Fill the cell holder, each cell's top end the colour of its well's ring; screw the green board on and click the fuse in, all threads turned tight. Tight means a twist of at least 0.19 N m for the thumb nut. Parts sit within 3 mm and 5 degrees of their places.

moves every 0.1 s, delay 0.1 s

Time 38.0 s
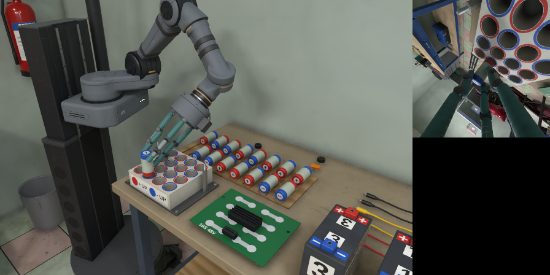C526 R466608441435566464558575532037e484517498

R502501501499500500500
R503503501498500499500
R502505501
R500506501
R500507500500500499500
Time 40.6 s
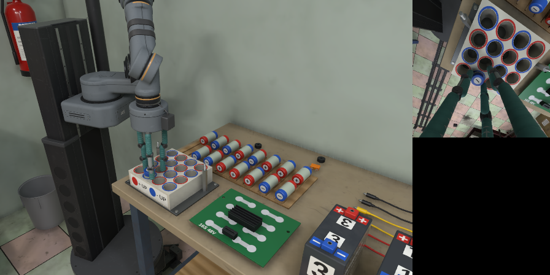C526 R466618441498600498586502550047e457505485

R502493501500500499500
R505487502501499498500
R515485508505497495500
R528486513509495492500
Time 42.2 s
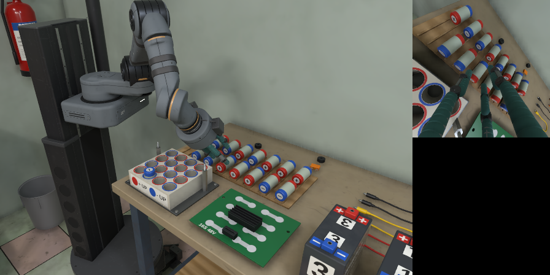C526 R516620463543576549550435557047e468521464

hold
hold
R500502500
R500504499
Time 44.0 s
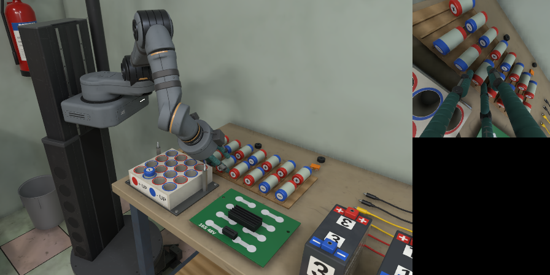C526 R517629465544576549550435557039e471526462

hold
hold
hold
R500497500
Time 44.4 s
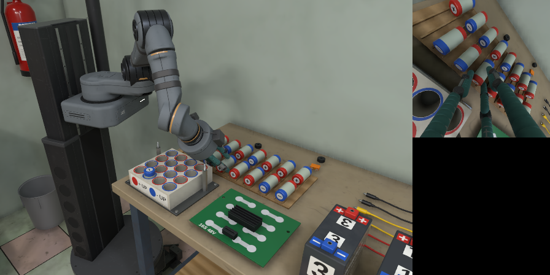C526 R517629465544576549550435557038e471526462

R500490500500500501500
R496475499500500504500
R490461497499501508500
R481448495499503516500
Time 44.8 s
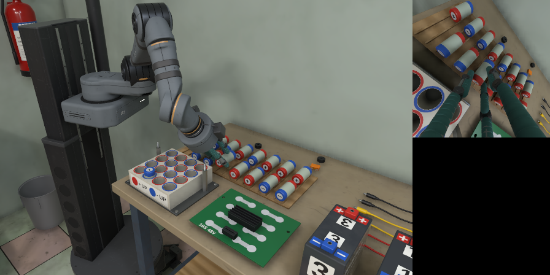C526 R515619464539579547554439557037e469518467

R473442492498505524500e494471530
R468450490496507529500
R465463489495508532500
R463480488493509532500
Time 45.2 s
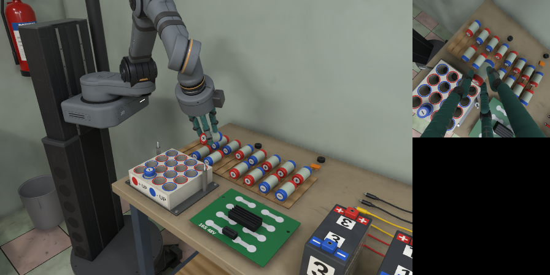C526 R502597460509592539579470553037e468508478

R461494487490510531500
R461501488488510531500
R461503488486509531500
R461505488484508530500
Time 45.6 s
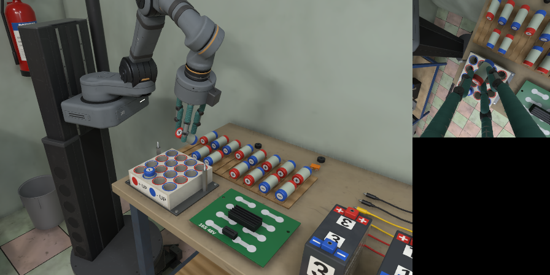C526 R485596455471593524590517541037e473509481

R460505487482508528500
R459504487480508527500
R460504488479507526500
R465509489481505522500
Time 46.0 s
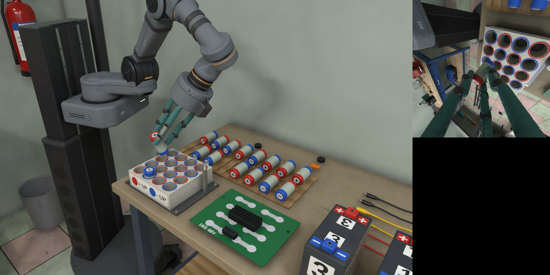C526 R468598450438578505578560519037e479512485

R471514490483503517500
R481518494489502511500
R490519497495501506500
R496514499498500502500
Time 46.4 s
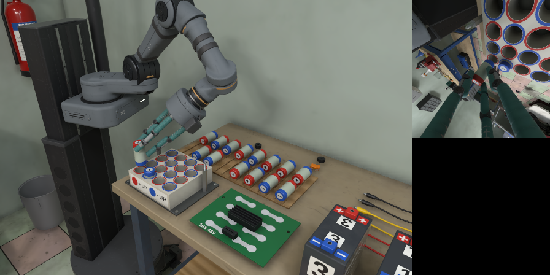C526 R459605447425566495566575505037e484518483

R499508500
R500503500
R500501500
hold
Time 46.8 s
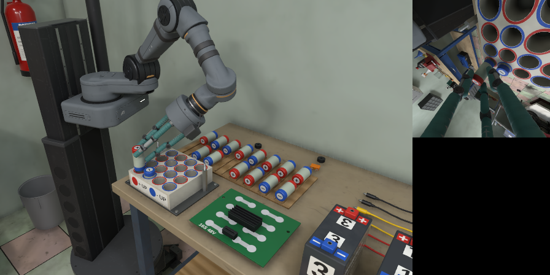C526 R459608447425566495566575504037e485519483

hold
R500501500
R501503500499500499500
R501504500
R500504500
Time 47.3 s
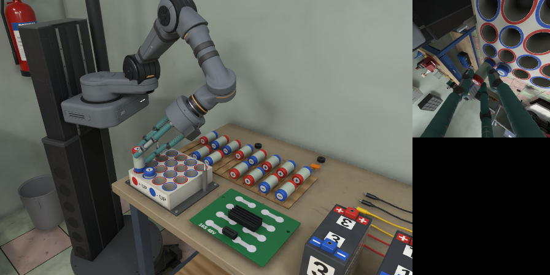C526 R459609446426567494567574504037e485520483

R500507500500500499500
R500509500501500497500
R501509500501500493500
R501507500501500487500
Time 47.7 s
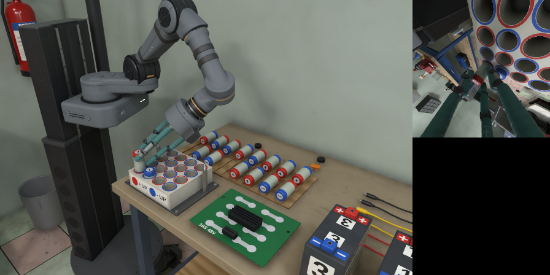C526 R459612447428569495569572504037e484519482

R501507500501500479500
R501507501502500474500
R502507501502500471500
R502507501503500470500
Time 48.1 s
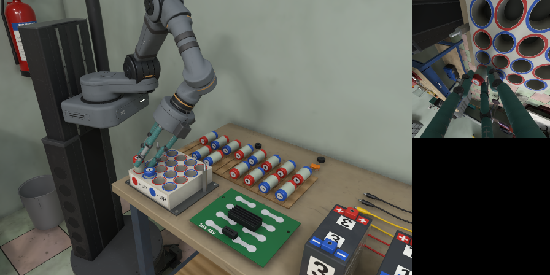C526 R459615447453588496588547506038e469509487

R501506500503500472500
R501505500503500475500
R502505500502500480500
R502504500501501486500
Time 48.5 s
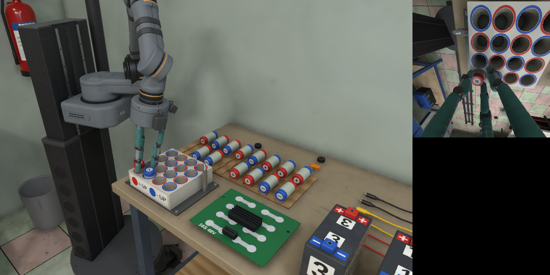C526 R458618446489599498599511507038e455503488

R502502500501501492500
R502500500501500497500
hold
hold
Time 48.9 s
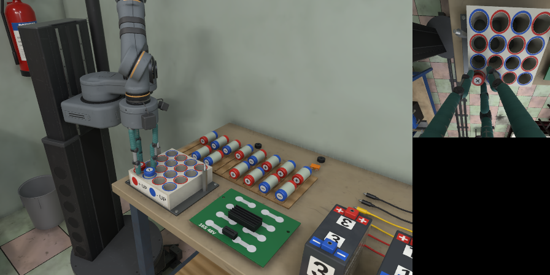C526 R458618446498600499600502506037e453502488

hold
hold
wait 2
R501500500500498499510
R501500500500497499509
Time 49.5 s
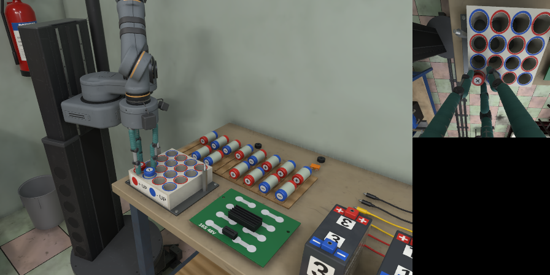C526 R458618446498600499600502507038e453502488

hold
R500499500501499500500
R500494500
R501487500
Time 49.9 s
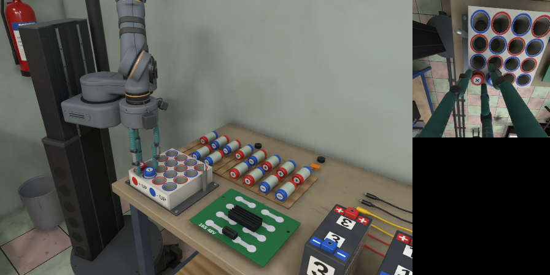C526 R459617446498600499600502509048e453502488

R503479501501499500500
R508475501502497498500
R522482502505493495500
R536493504508488492500
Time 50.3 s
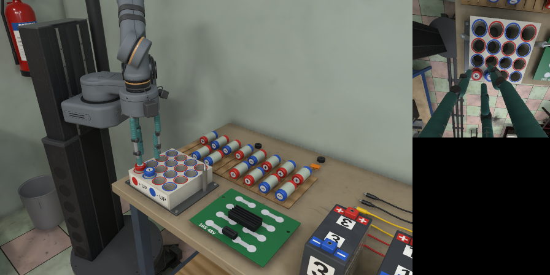C526 R463608447502600502599498515047e452500492

R549499506511484489500e512510479
R558499506512482486500
R562499507511481483500
R561499507510481481500
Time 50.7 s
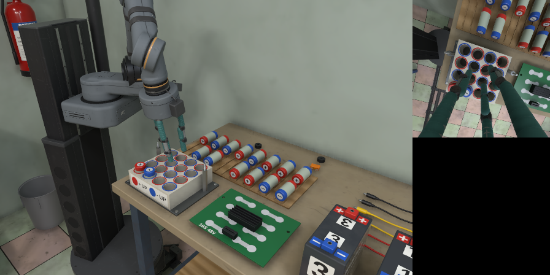C526 R487607450517596521590476537047e458505481

R560502506510482480500
R560506506509483480500
R559514506508484479500
R555522507506486480500
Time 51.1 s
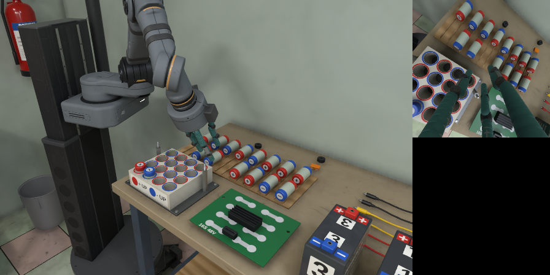C526 R512610453534585541566447553047e467515467

R542525505504490484500
R528524504502494489500
R513517502501497493500
R504509500
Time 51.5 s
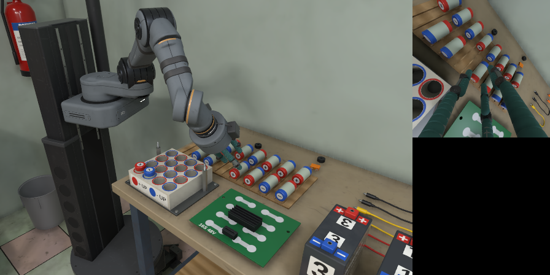C526 R526619454542576549550435557047e473526459

R500504499
hold
hold
hold
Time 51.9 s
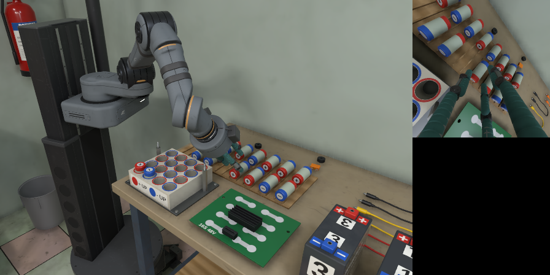C526 R526620454543576549549435557047e473526458

R500501500
R501503501
R502508502
R502513502
R502515502
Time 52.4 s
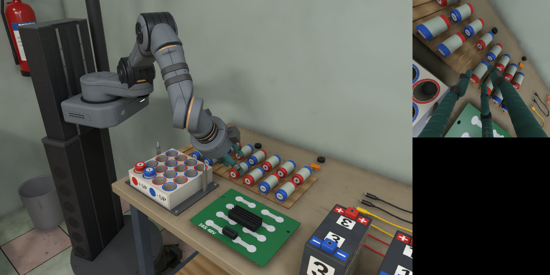C526 R526623455543576549549435557047e474528458

R502514502
R501510502
R501505501
R501502501
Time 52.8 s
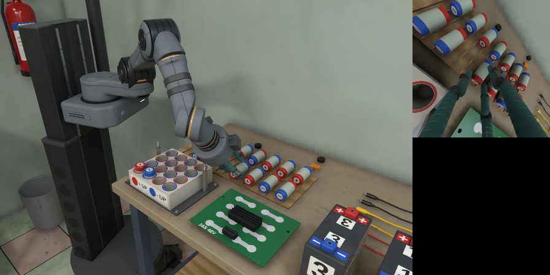C526 R527628455543576549549435557047e475531457

hold
hold
hold
R500500500500500500481
R500501500
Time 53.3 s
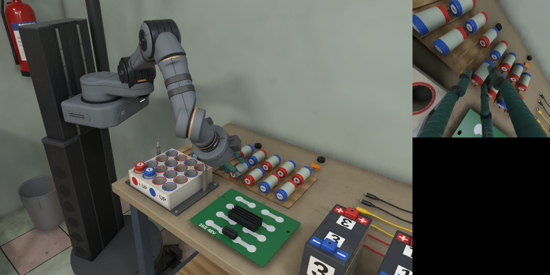C526 R527628456543576549549435557047e476531457

hold
hold
hold
hold
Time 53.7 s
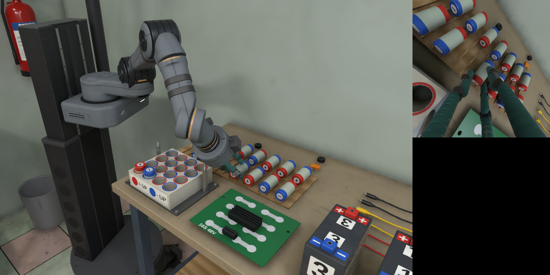C526 R527629456543576549549435557038e476531457

R500496500
R499490500499501501500
R496475500498501504500
R490459499496500508500
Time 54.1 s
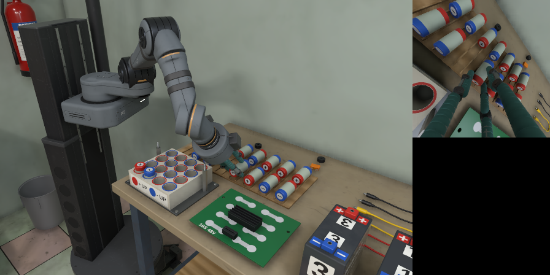C526 R526623456542578547552437558037e475527460

R481449499493501515500
R473447498490502521500
R467457498486503525500
R464472497484503528500
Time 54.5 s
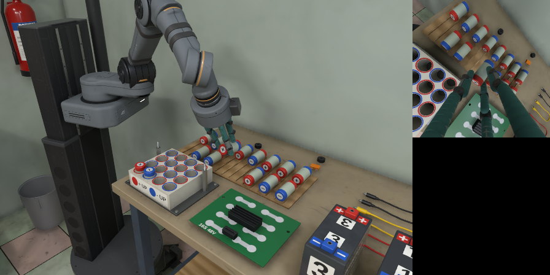C526 R515603455519593533568464564037e471511476

R464487496483504528500
R464498495482505527500
R462503495481504526500
R462504495480504526500
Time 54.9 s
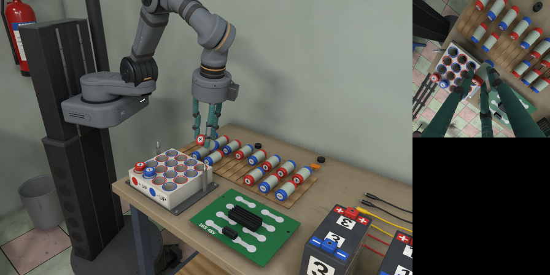C526 R500600453482598507578510562037e475507489

R461504494478504525500
R461504494477504524500
R462504494477503523500e520511521
R464505494478502522500
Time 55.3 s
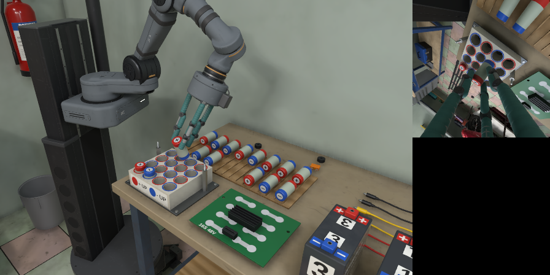C526 R483602451449584478570554546037e481509498

R471510495482501517500
R480513496487500512500
R488512498493501507500
R495508500
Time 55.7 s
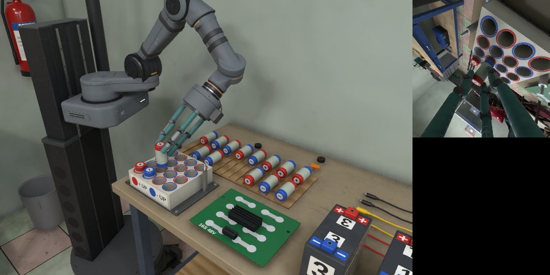C526 R474607449434566464558575532037e489515500

R499504500499500500500
hold
hold
R500501500501500499500
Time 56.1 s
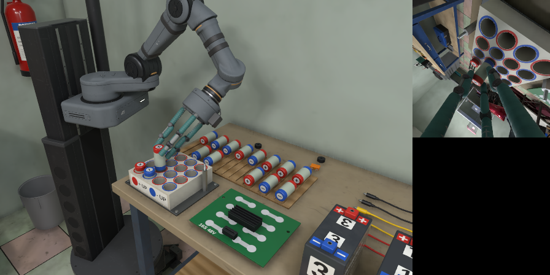C526 R473608449435566463558575531037e489516500

R500503500
R500504500
R500505501
R500507501500500499500
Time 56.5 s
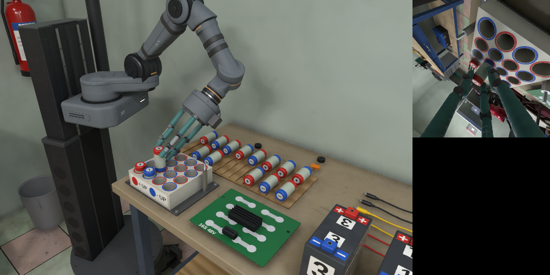C526 R473610449435567464559574532037e489516499

R500509500501500497500
R500509500504500493500
R501508500507500488500
R501507501510500482500
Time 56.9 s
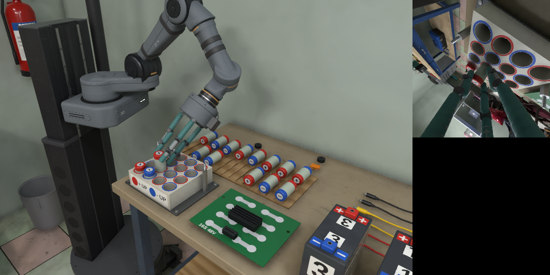C526 R473613449442575467566567536038e486514498

R501507502513500478500
R501507501514500475500
R501507501515500474500
R501506501514500476500
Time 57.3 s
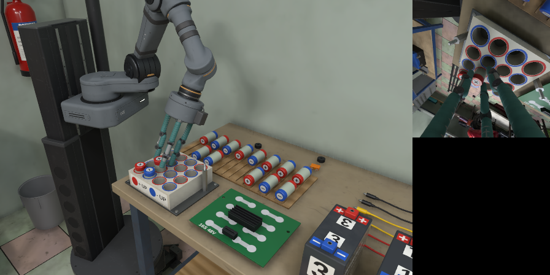C526 R473617449472595484583533546038e470505495

R501506501513501478500
R501505500510501483500
R501503500507500488500
R501502501504500493500
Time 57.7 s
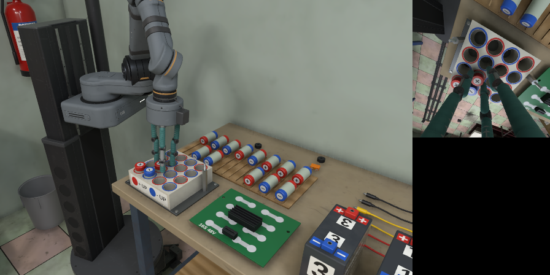C526 R473618448497600497588504548038e460502489

hold
hold
hold
hold
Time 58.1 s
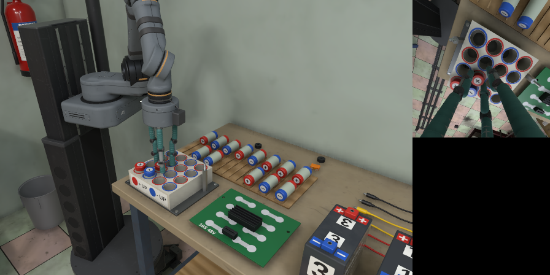C526 R473619448498600498588502548037e459502488

hold
hold
R502500501500498500510
R502500501500497500509
R501500501
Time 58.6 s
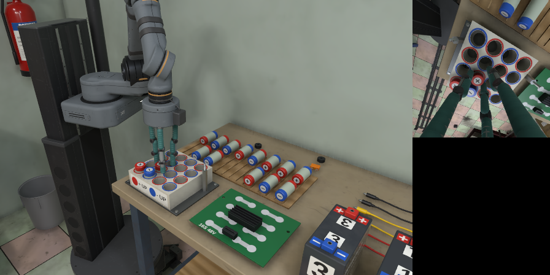C526 R473619449498600498587503550045e459502488

R499499501501499499500
R500493501
R502485504502499499500
R509477513506496495500
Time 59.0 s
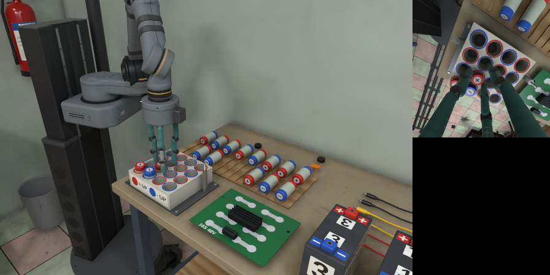C526 R473615449500600500586501551047e458501490

R517474524512493489500
R525484536517490482500
R531497545521488477500
R533510547521487475500
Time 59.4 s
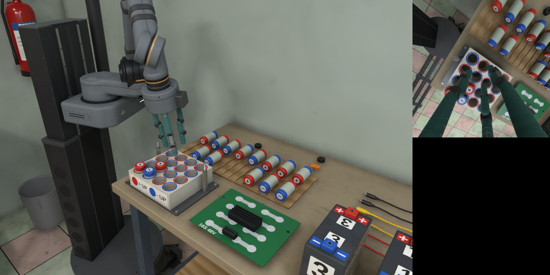C526 R483609464521595523574469559047e454499489

R532518545519488475500
R525523536515492480500
R517524525510495486500
R509518514505497492500
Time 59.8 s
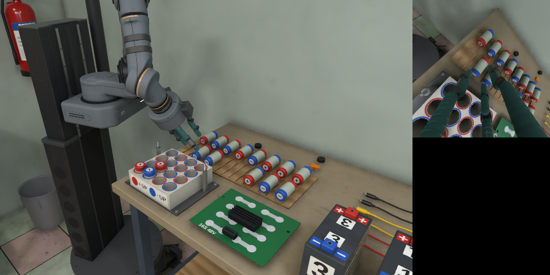C526 R494618480541578547552437558046e456508471

R503510505502499497500
hold
hold
hold
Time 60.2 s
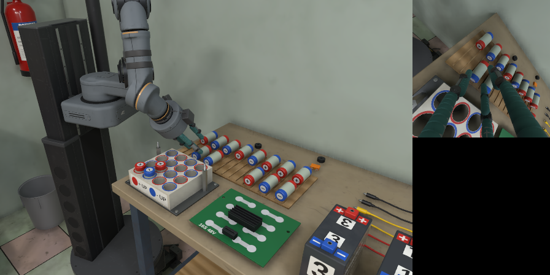C526 R495620481543576549550435557047e457510468

hold
R500502501
R501504501
R501508501
R502512502
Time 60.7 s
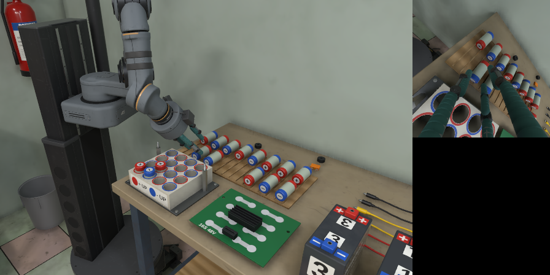C526 R495622481543576549550435557047e458512467

R503514502
R502514503
R501510502
R501505501
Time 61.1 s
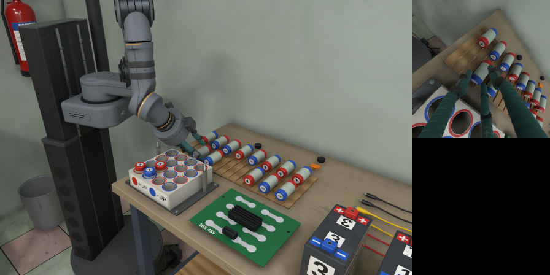C526 R496628482543576549550435557047e460516464

R500502500
hold
hold
hold
R500501500500499500481
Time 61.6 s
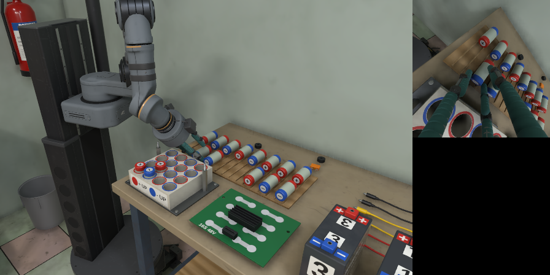C526 R496628482543576549550435557047e460516463

hold
hold
hold
hold
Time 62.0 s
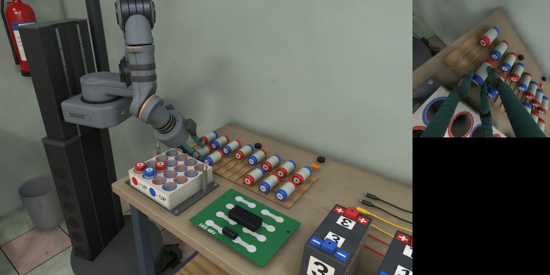C526 R496629482542576549550435557038e460516463

hold
R500496500
R500489500500501501500
R498473498500501505500
